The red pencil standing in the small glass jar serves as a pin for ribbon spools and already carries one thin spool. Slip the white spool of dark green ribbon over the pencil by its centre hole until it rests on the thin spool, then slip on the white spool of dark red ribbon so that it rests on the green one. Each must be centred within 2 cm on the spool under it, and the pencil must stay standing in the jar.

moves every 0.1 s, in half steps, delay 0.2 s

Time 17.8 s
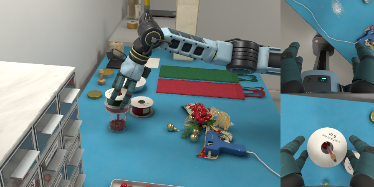C528 R485616469458591502502499600093t519445631i519555631m481553631r481447631e582586479 L600565374500600500439500579112t519566631i519434631m481434631r481566631e667545360

hold
hold
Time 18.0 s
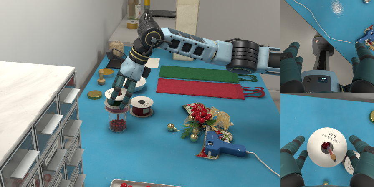C528 R485616469458591502502499600092t519446631i519554631m481554631r481447631e582586479 L600565374500600500439500579112t519566631i519434631m481434631r481566631e667545360

hold
hold
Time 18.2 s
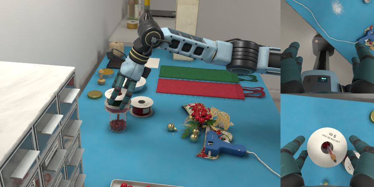C528 R485616469458591502502499600091t519446631i519554631m481554631r481447631e582586479 L600565374500600500439500579112t519566631i519434631m481434631r481566631e667545360

hold
hold
